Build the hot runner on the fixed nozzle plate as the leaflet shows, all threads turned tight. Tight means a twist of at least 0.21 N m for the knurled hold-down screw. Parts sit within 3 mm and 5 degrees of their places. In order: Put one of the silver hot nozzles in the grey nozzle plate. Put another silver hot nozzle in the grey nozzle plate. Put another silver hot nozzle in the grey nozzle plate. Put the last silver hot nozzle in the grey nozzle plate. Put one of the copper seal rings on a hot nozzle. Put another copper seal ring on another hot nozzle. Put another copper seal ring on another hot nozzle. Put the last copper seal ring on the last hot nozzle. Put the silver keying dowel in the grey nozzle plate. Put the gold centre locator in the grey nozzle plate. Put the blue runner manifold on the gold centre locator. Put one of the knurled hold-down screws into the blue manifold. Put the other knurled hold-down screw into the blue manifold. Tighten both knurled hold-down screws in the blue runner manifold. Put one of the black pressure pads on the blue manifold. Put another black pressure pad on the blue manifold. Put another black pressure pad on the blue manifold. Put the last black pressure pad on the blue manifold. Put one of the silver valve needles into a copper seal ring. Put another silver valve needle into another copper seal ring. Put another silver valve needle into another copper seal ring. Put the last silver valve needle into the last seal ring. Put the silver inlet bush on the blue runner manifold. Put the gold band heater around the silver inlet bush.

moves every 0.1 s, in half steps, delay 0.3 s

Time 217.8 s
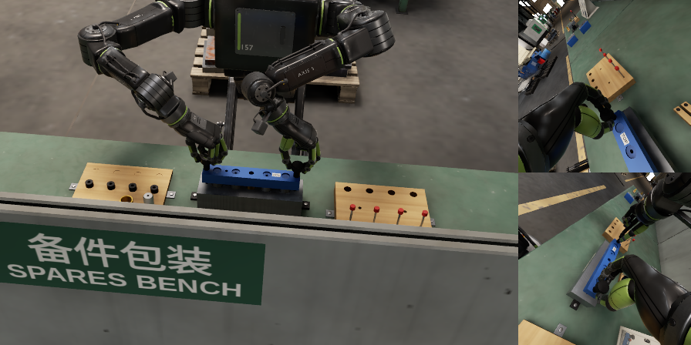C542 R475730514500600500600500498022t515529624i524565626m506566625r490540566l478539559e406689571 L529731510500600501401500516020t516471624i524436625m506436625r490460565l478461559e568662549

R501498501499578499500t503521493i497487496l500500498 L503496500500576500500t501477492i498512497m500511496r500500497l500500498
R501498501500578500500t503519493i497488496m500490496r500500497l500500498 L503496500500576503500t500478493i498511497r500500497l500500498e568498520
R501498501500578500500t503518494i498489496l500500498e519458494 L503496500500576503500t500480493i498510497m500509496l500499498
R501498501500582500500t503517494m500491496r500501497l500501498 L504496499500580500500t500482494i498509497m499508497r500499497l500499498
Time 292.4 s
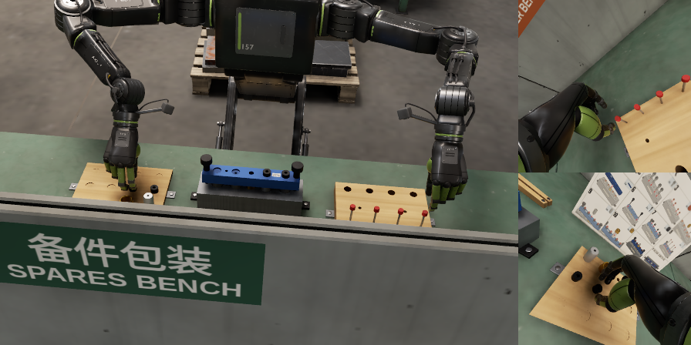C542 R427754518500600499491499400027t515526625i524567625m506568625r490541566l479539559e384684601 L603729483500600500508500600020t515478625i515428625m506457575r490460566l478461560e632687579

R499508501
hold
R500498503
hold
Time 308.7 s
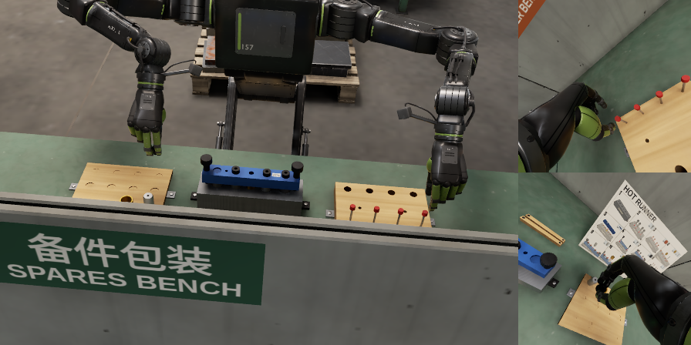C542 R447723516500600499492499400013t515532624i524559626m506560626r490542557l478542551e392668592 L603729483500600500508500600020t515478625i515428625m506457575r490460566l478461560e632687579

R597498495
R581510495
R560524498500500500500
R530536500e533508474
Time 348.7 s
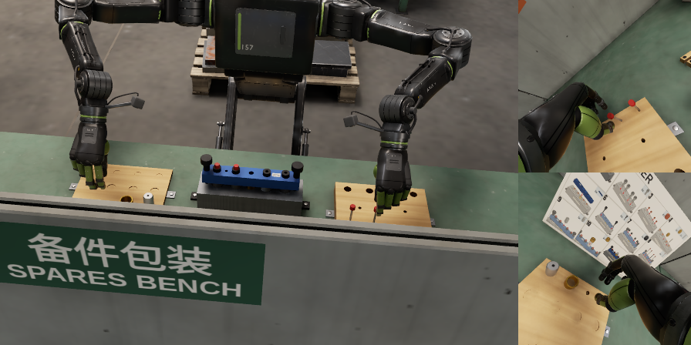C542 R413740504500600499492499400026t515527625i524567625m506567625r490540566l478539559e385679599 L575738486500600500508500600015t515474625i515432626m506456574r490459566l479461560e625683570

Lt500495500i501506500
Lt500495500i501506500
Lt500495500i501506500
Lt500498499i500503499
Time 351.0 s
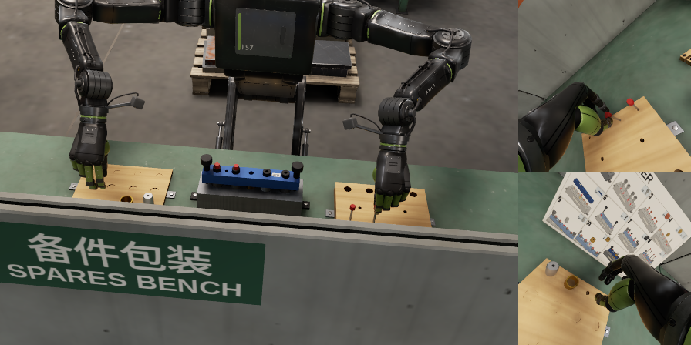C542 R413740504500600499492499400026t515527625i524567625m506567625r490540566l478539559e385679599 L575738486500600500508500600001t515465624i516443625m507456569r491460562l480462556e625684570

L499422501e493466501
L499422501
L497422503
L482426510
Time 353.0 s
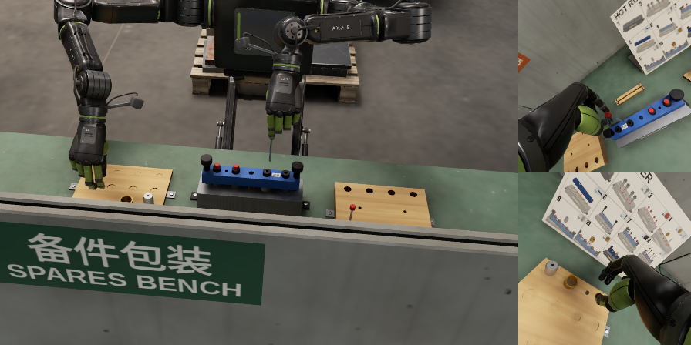C542 R412740504500600499492499400026t515527625i524567625m506567625r490540566l478539559e385679599 L513707511498600501509500600001t515465624i516443625m507456569r491460562l480462556e592659555

L503500503
hold
hold
hold
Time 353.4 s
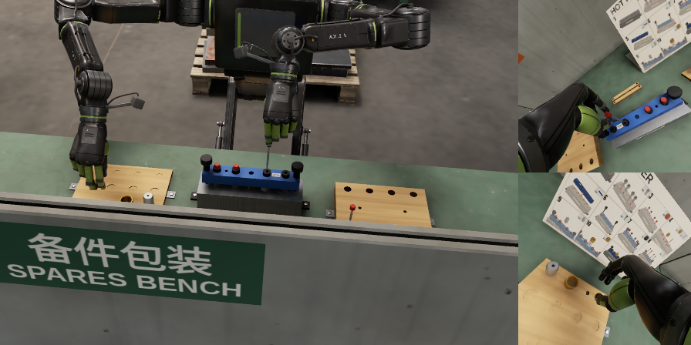C542 R413740504500600499492499400026t515527625i524567625m506567625r490540566l478539559e386679599 L512712511497600501509499600001t515465624i516443625m507456569r491460562l480462556e591661554

hold
hold
L504498502
hold
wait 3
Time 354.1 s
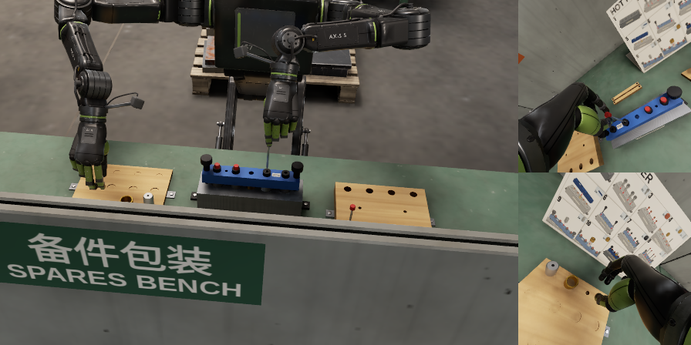C542 R412740504500600499492499400026t515527625i524567625m506567625r490540566l478539559e385679599 L512712511497600501509500600001t515465624i516443625m507456569r491460562l480462556e592661554

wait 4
L501504501
L501510501499500499500
L501510501
hold
L501502504
hold
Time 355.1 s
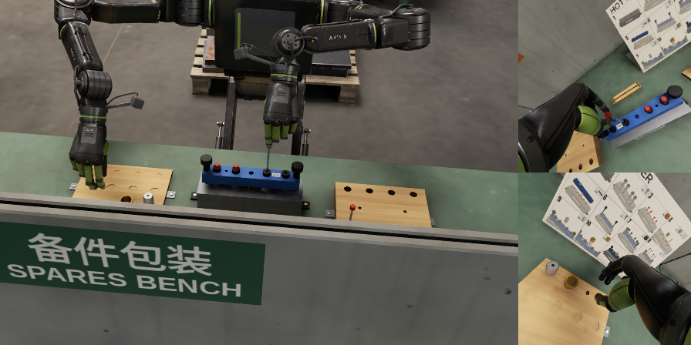C542 R412740504500600499492499400026t515527625i524567625m506567625r490540566l478539559e385679599 L512713511498600500509500600001t515465624i516443625m507456569r491460562l480462556e591662554

L501500501
L503500500
L504504502
L503504503
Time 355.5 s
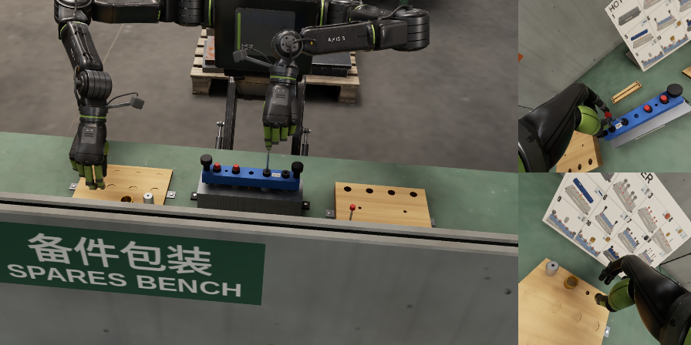C542 R412740504500600499492499400026t515527625i524567625m506567625r490540566l478539559e385679599 L512714511498600500509500600001t515465624i516443625m507456569r491460562l480462556e591662553

hold
L501498501
hold
hold
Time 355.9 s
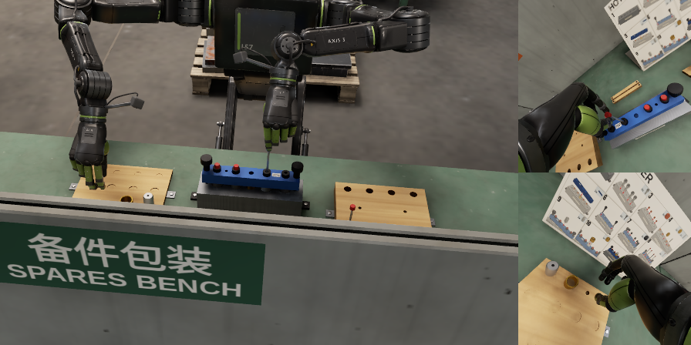C542 R412740504500600499492499400026t515527625i524567625m506567625r490540566l478539559e385679599 L512715511498600500509500600001t515465624i516443625m507456569r491460562l480462556e591663553

L503506503
L503518503
L503528500
L503534500
L503536503e499512496
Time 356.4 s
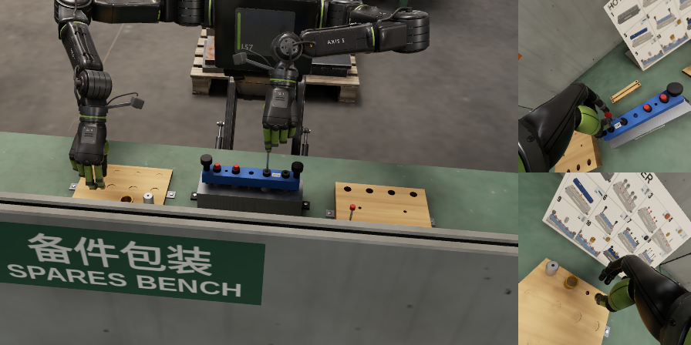C542 R412740504500600499492499400026t515527625i524567625m506567625r490540566l478539559e385679599 L512716511498600500509500600001t515465624i516443625m507456569r491460562l480462556e591663553

L503536503
L503534503
L503536503
L503532500
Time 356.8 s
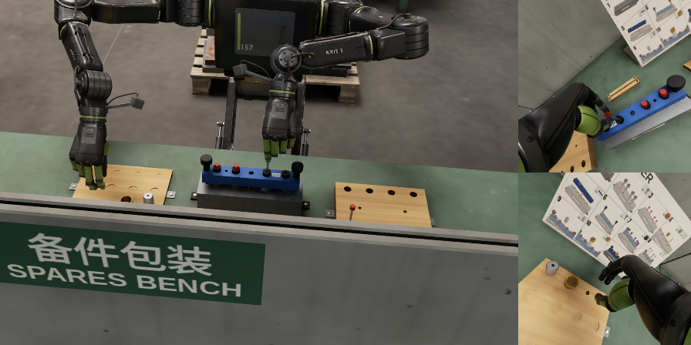C542 R412740504500600500492500400026t515527625i524567625m506567625r490540566l478539559e385679599 L512724511498600500509500600001t515465624i516443625m507456569r491460562l480462556e591666552

L503528500
L501518501
L503510503
hold
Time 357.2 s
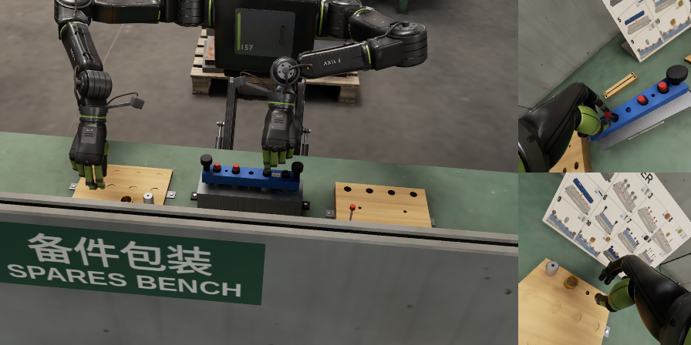C542 R412740504500600499492499400026t515527625i524567625m506567625r490540566l478539559e385679599 L512732511498600500509500600001t515465624i516443625m507456569r491460562l480462556e591670550

hold
L501498501
hold
hold
hold
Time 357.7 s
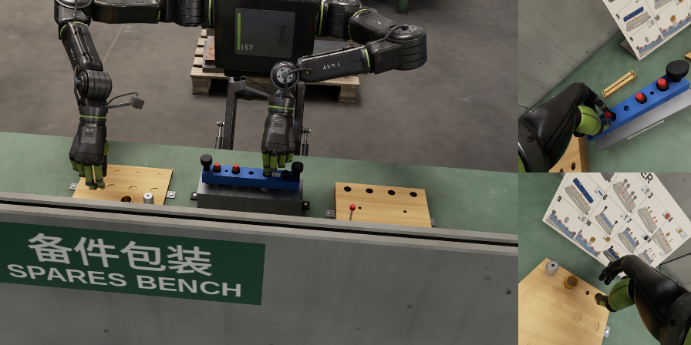C542 R412740504500600499492499400026t515527625i524567625m506567625r490540566l478539559e385679599 L512734511498600500509500600001t515465624i516443625m507456569r491460562l480462556e591672550

Lt501494498i501505498l500501500
Lt500501500i500501500l500500501
Lt500502500i500498500l500499500
Lt500504500i499496500l500499500
Lt500510500i499489500m500500501r500500501l500500501
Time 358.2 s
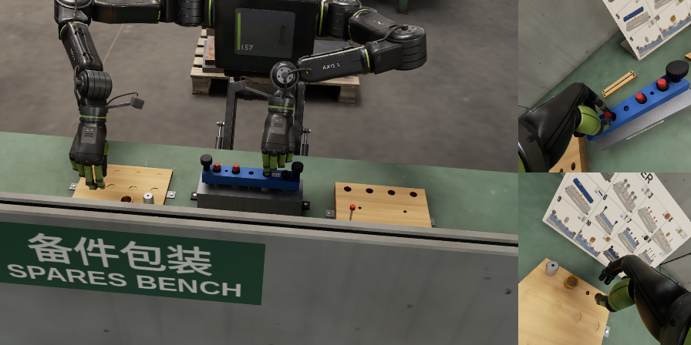C542 R412740504500600499492499400026t515527625i524567625m506567625r490540566l478539559e385679599 L512734511498600500509500600001t515465624i516443625m507456569r491460562l480462556e591672550

Lt500512500i499485500m500500502r500500502
Lt500508500i499490500
Lm500500502r500500502l500499501
Lm500500502r500500502
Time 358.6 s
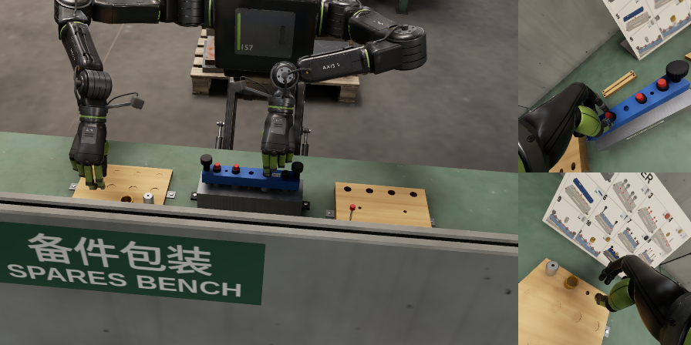C542 R412740504500600499492499400026t515527625i524567625m506567625r490540566l478539559e385679599 L512734511498600500509500600008t515470624i516438625m507456569r491460562l479462557e591672550

Lm500500502l500499501
Lm500500502r499500502
Lm500500502l500500501
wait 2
L504492502
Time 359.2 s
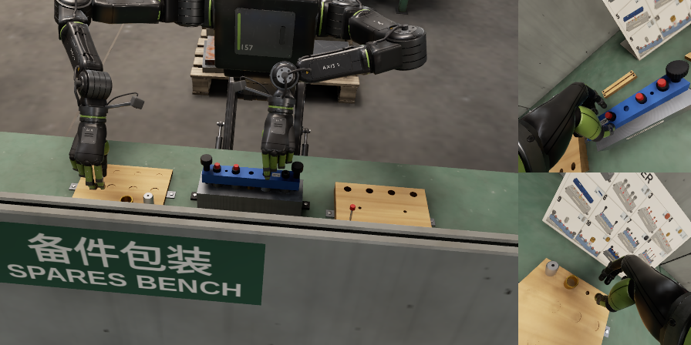C542 R412740504500600499492499400026t515527625i524567625m506567625r490540566l478539559e385679599 L512734511498600500509500600021t515478624i515428626m507456573r490460565l479461559e591672550

L503480503
L509464498
L522448491e515474514
L545452482e534478521
L571472469e552498523
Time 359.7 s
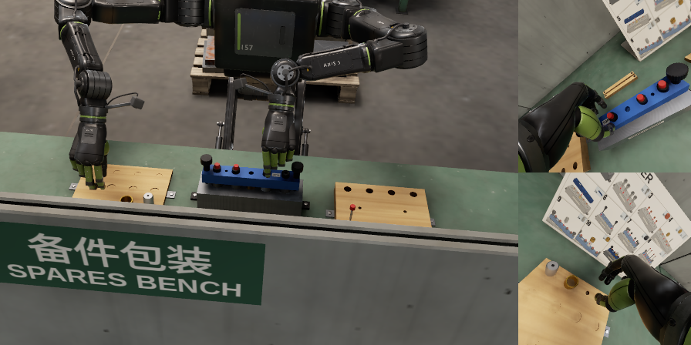C542 R412740504500600499492499400026t515527625i524567625m506567625r490540566l478539559e385679599 L512731511498600500509500600021t515478624i515428626m507457574r490460566l479461559e591671550

L589490459e561512526
L595498456501500499500
L595498456500500497500
L595498456
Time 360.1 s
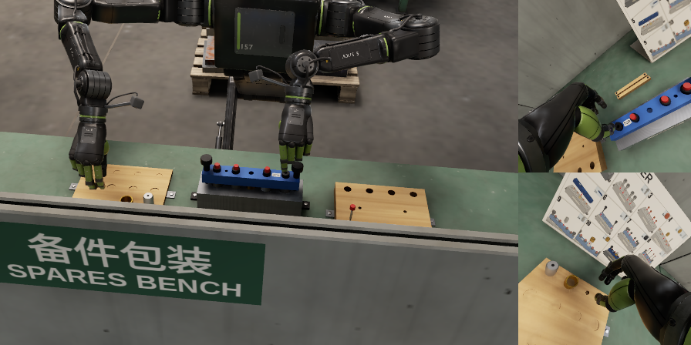C542 R412740504500600499492499400026t515527625i524567625m506567625r490540566l478539559e385679599 L524724505498600500509500600021t515478624i515428626m507457574r490460566l479461559e599668554

L593498458499500499500e545516527
L593498458e535508525
L583506461499498499500
L567524470
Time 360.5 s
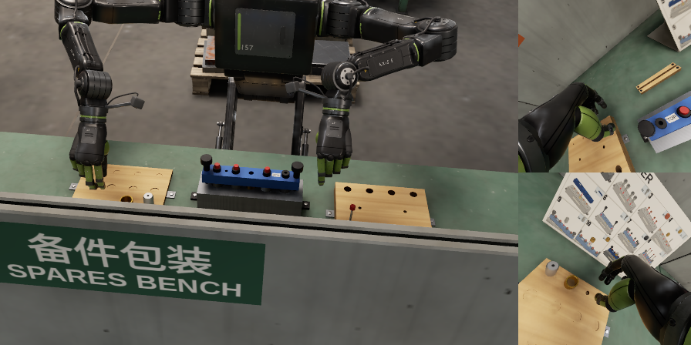C542 R413740504500600499492499400026t515527625i524567625m506567625r490540566l478539559e385679599 L542724496499600501509499600021t515478624i515428626m507457574r490460566l479461559e611672561

L544540480499500499500
L520546493
L504538502
L500526503
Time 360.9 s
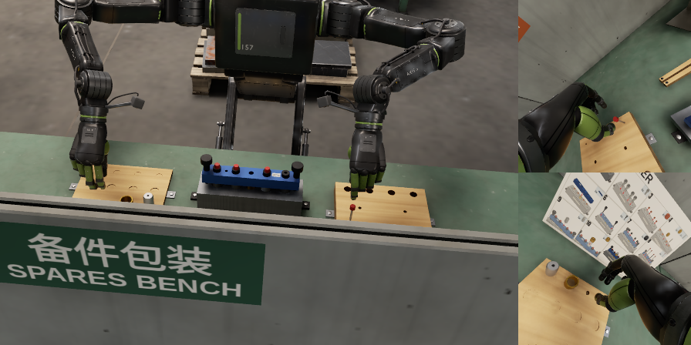C542 R413740504500600499492499400026t515527625i524567625m506567625r490540566l478539559e385679599 L561727487500600500508500600021t515478624i515428626m507456574r490460566l479461559e618675565

L499514501
hold
hold
hold
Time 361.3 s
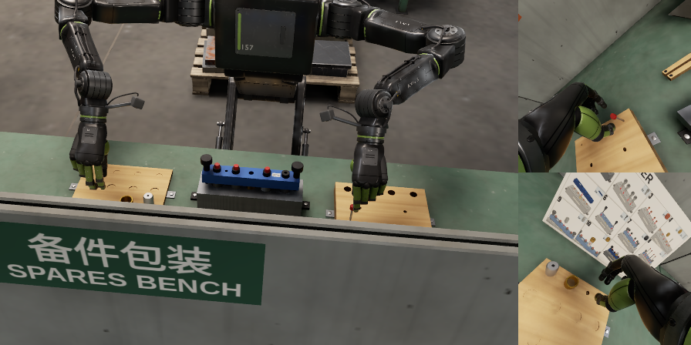C542 R413740504500600499492499400026t515527625i524567625m506567625r490540566l478539559e385679599 L562735487500600500508500600021t515478624i515428626m507456574r490460566l479461559e619679565

hold
hold
L500496503
hold
L500498503
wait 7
L499506501t500495500i500506500
L499514501
L500518503t500495500i500506500
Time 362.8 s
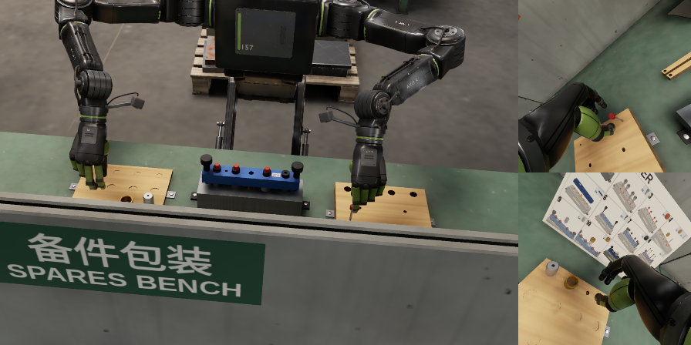C542 R413740504500600499492499400026t515527625i524567625m506567625r490540566l478539559e385679599 L562736487500600500508500600021t515478624i515428626m507456574r490460566l479461559e619679565

L500518503t500496500i500506500
Lt500496500i500506500
L501502501t500496500i501506500
Lt500496500i501506500
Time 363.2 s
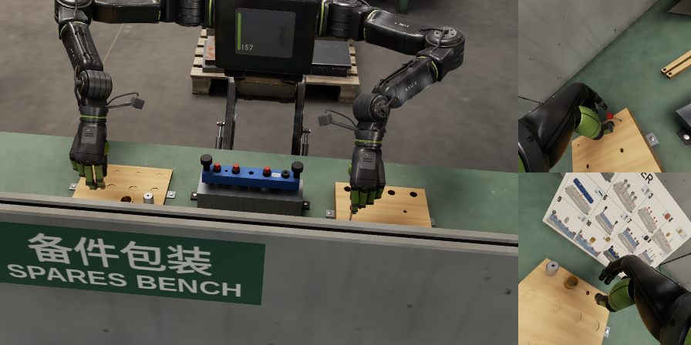C542 R413740504500600499492499400026t515527625i524567625m506567625r490540566l478539559e385679599 L561738487500600500508500600014t515474624i515433626m507456574r490460566l479461559e619680565

Lt500496500i501506500
Lt500496500i501506500
Lt500495500
Lt500496499i500505498r500500499
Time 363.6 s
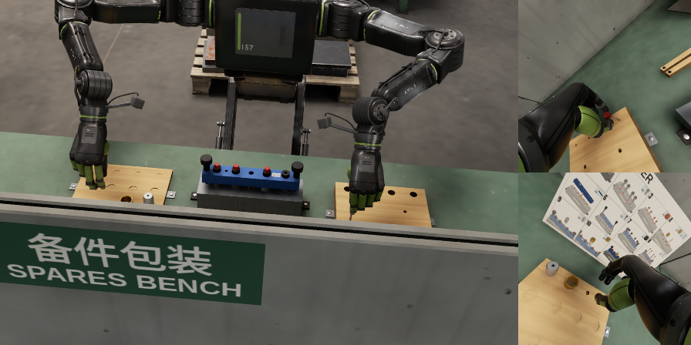C542 R413740504500600499492499400026t515527625i524567625m506567625r490540566l478539559e385679599 L561740487500600500508500600006t515469624i516440626m507456574r490460566l479461559e619681564

Lt501492497i501509496m500500497r500500497l500499498
Lt501490496i502511495l501500497
Li502510496m500500497r500500497l501499497
Lt501488497i502511497m500500498r500500498l502501499
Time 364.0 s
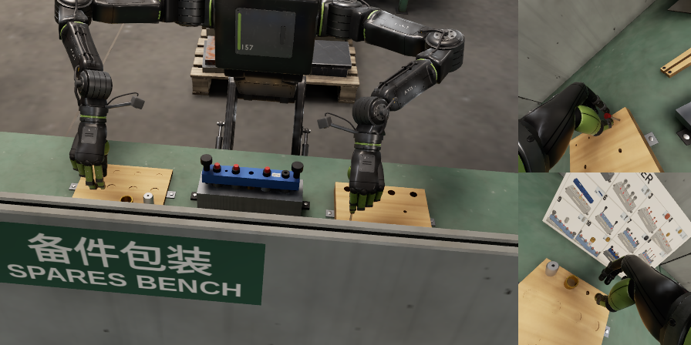C542 R413740504500600499492499400026t515527625i524567625m506567625r490540566l478539559e385679599 L561740487500600500508500600003t515467625i516443626m507456574r490460566l479461559e619681564

hold
Ll501501500
Ll501501500
hold
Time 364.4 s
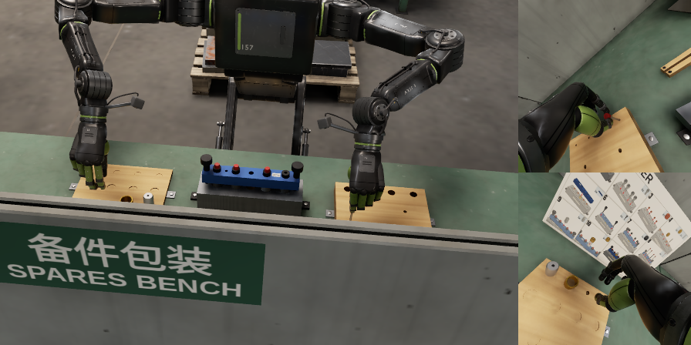C542 R413740504500600499492499400026t515527625i524567625m506567625r490540566l478539559e385679599 L561740487500600500508500600002t515467624i517444625m507456571r490460563l479461556e619681564

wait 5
L501484501
L501468501
L500446503e497474503
L500430503
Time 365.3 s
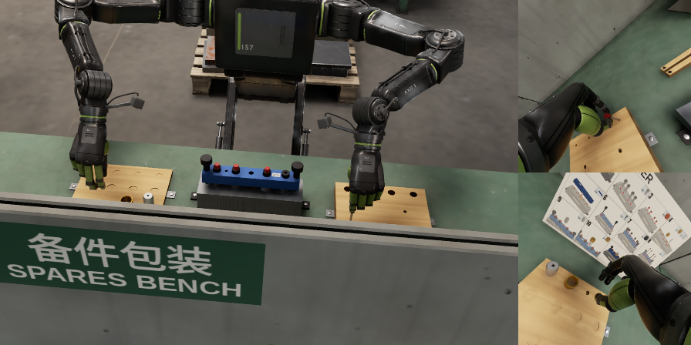C542 R413740504500600499492499400026t515527625i524567625m506567625r490540566l478539559e385679599 L561740487500600500508500600002t515467624i517444626m507456570r490460562l480462556e619681564

L500420503
L501420501
L501420501
L497422503e487466501
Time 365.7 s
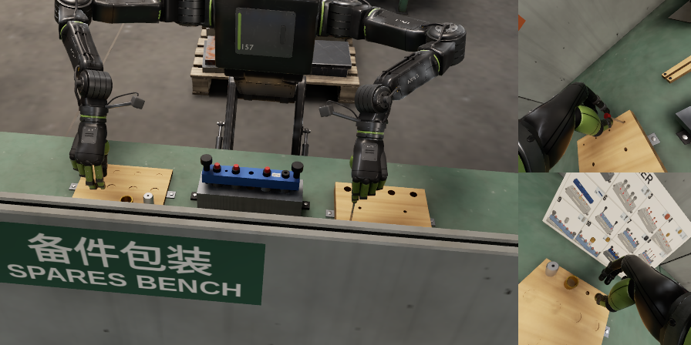C542 R413740504500600499492499400026t515527625i524567625m506567625r490540566l478539559e385679599 L561730487500600500508500600001t515466624i517444626m507456570r490460562l480462556e619677565

L479426513
L459434526
L434460543503500500500
L414484554
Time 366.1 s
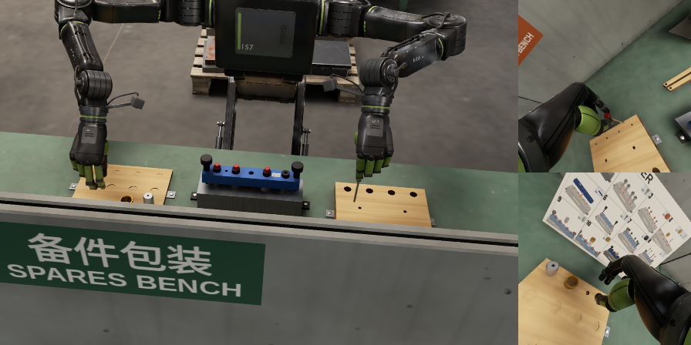C542 R413740504500600499492499400026t515527625i524567625m506567625r490540566l478539559e385679599 L561713487500600500508500600001t514466624i517444626m507456570r490460562l480462556e617670566

L406496557503500500500e460474482
L406498557e452470481
L407498558503500500500e447472480
L413500556e446478478
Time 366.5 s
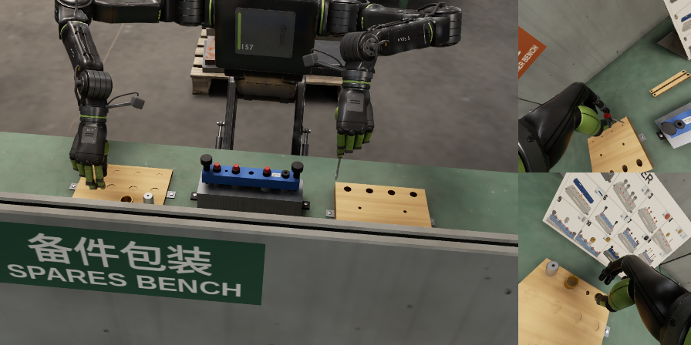C542 R413740504500600499492499400026t515527625i524567625m506567625r490540566l478539559e385679599 L547704495500600501508499600001t514466624i517444626m507456570r490460562l480462556e612664564

L439518540e462494481
L470538521e480508486
L491538508e492510491
L500524503
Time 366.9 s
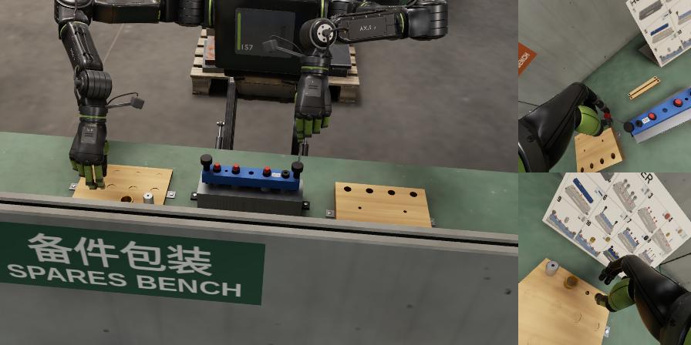C542 R412740504500600499492499400026t515527625i524567625m506567625r490540566l478539559e385679599 L527704507500600502508498600001t514466624i517444626m507456570r490460562l480462556e601658560

L503510503
hold
hold
hold
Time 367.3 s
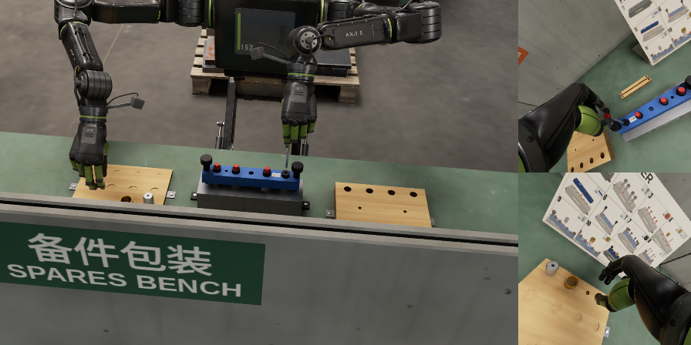C542 R413740504500600499492499400026t515527625i524567625m506567625r490540566l478539559e386679599 L523711510500600503508497600001t514466624i517444626m507456570r490460562l480462556e598660558

hold
hold
L504498502
L506498500
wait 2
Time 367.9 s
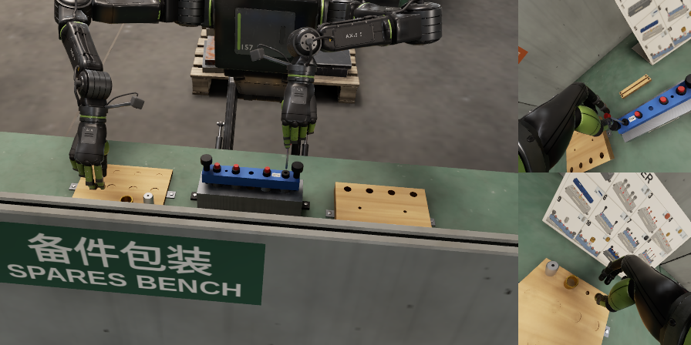C542 R412740504500600499492499400026t515527625i524567625m506567625r490540566l478539559e385679599 L523712510500600503508497600001t514466624i517444626m507456570r490460562l480462556e599660558

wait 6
L501504504496500501500
L500508506491500502500
L501508504
L503504503
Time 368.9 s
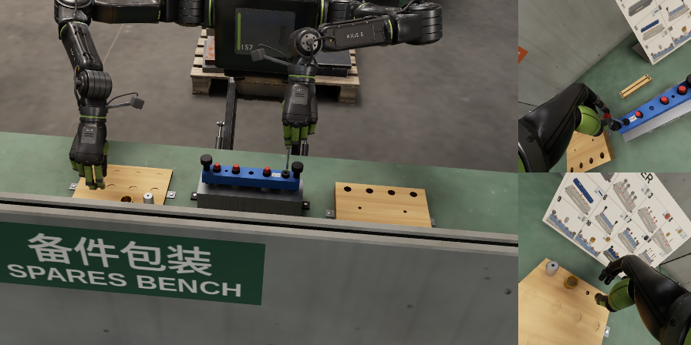C542 R412740504500600499492499400026t515527625i524567625m506567625r490540566l478539559e385679599 L523712510500600503508497600001t514466624i517444626m507456570r490460562l480462556e599660558

L503502503499500501500
hold
L503500500
L503502500
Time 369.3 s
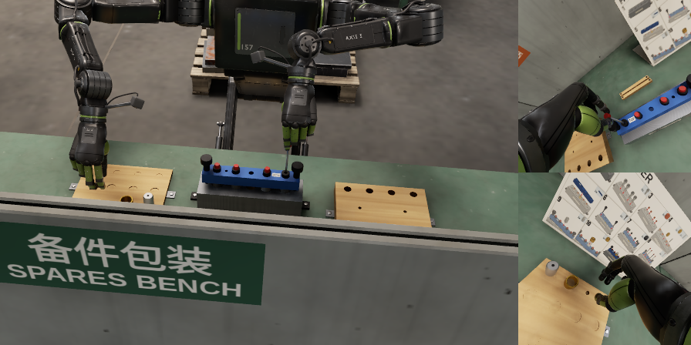C542 R412740504500600499492499400026t515527625i524567625m506567625r490540566l478539559e385679599 L523713510499600499508501600001t514466624i517444626m507456570r490460562l480462556e600661558

L501502501
L503502503
L503502503
hold
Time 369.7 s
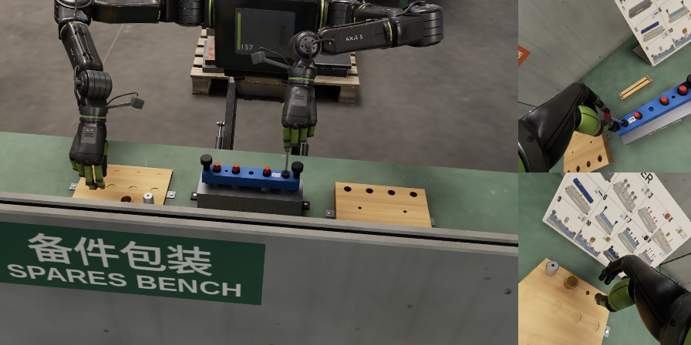C542 R412740504500600499492499400026t515527625i524567625m506567625r490540566l478539559e385679599 L523714510499600498508502600001t514466624i517444626m507456570r490460562l480462556e600661558

hold
hold
hold
hold
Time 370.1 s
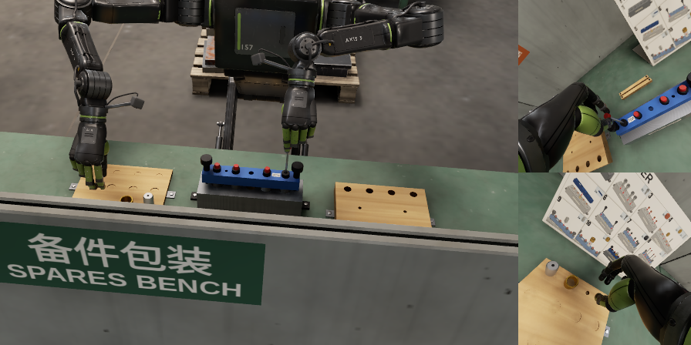C542 R412740504500600499492499400026t515527625i524567625m506567625r490540566l478539559e385679599 L523715510499600498508502600001t514466624i517444626m507456570r490460562l480462556e600662558

L501506501
L501518501
L503528503
L503532503
L501536501
L501538501
L503536503e498512494
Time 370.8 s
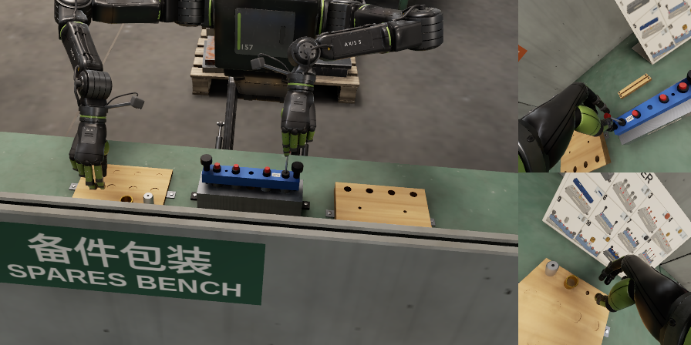C542 R412740504500600499492499400026t515527625i524567625m506567625r490540566l478539559e385679599 L523719510499600498508502600001t514466624i517444626m507456570r490460562l480462556e600664557

L504534502
L503530500
L503528503
L503520503
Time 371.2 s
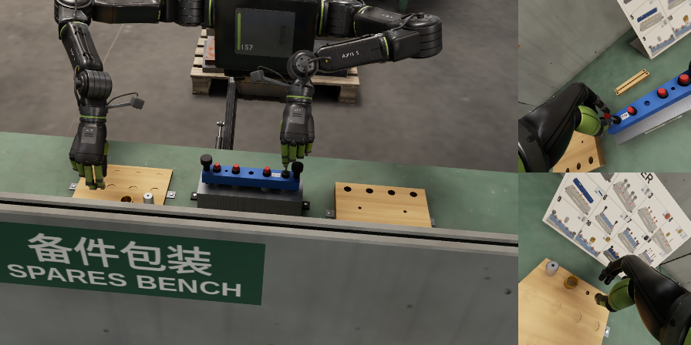C542 R412740504500600499492499400026t515527625i524567625m506567625r490540566l478539559e385679599 L523727510499600498508502600001t514466624i517444626m507456570r490460562l480462556e600667555

L501510501
hold
hold
hold
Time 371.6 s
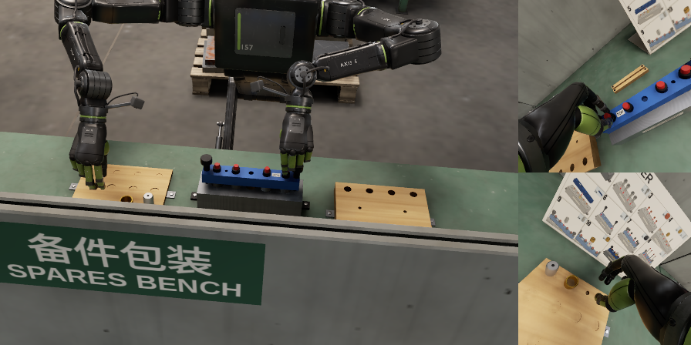C542 R412740504500600499492499400026t515527625i524567625m506567625r490540566l478539559e385679599 L523733510499600498508502600001t514466624i517444626m507456570r490460562l480462556e600670554

R513498502t500490500i500509500m500510500 Lt501494498i501506498l500501500
R527500500 Lt501500500i500501500l500500501
R551502497i500508500 Lt500502500i500498500l500499500
R573504495 Lt500504500i499496500l500499500
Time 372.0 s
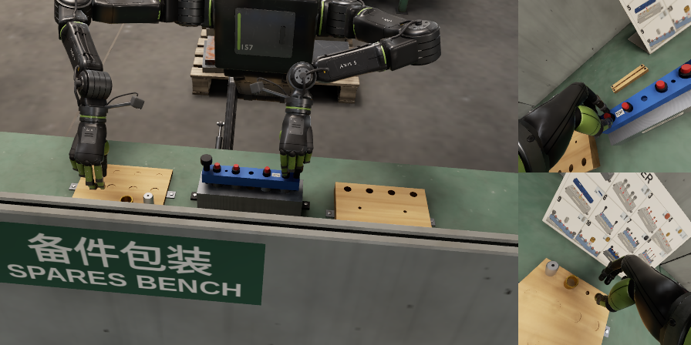C542 R413740504500600499492499400026t515527625i524567625m506567625r490540566l478539559e385679599 L523734510499600498508502600001t514466624i517444626m507456570r490460562l480462556e599670554

R587506493 Lt500507500i499491499m500500501r500500501
R593508493e533488450 L504496502m500500503r500500502l500500502
R577512496e531490457 L503484503t500501500i499495499m500500502
R554514498e523494469 L503470503m500500502r500500502l500499502
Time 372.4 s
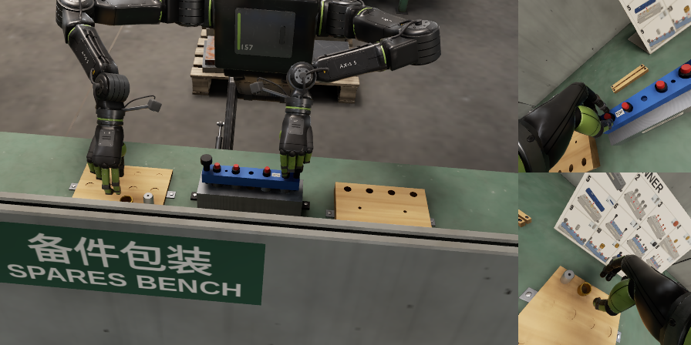C542 R425741503500600499492499400045t515517625i524576625m506577626r490540566l478539559e388679594 L523734510499600498508502600006t514470624i516441626m507456570r490460562l479462557e599670554

R530516500e514504480 L510450502m500500502r500500502
R510512502 L524438500l500499501
R500506503 L561458497501500499500
L595482493e575506546
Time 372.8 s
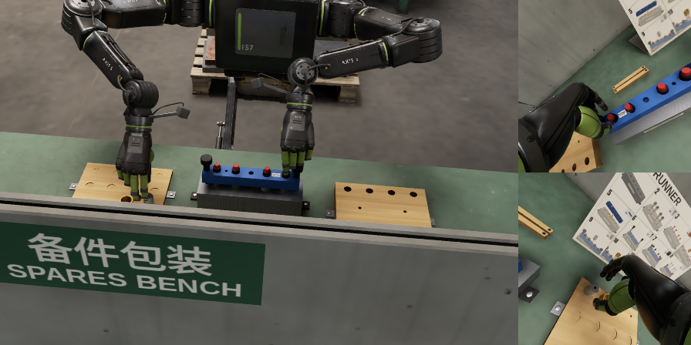C542 R439744502500600500492500400045t515517625i524576625m506577626r490540566l478539559e394677585 L523730510499600498508502600012t515472624i515435625m507456573r490460565l479462559e600669555

L612496491e584516556
L614500493e579524559
R501498501 L612500494501500499500e571528560
L611498493e564528561
